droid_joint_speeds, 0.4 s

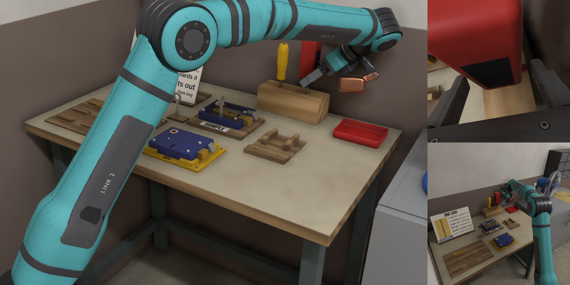R joints 34 30 73 42 97 66, 829 -331 114, 14 70 -70, 98 -20 0, 74. Camera -407 -599 582, 80 36 -47, 41 -91 0

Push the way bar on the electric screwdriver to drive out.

[0.01, -0.05, 0.08, 0.00, -0.02, -0.03, 0.33]
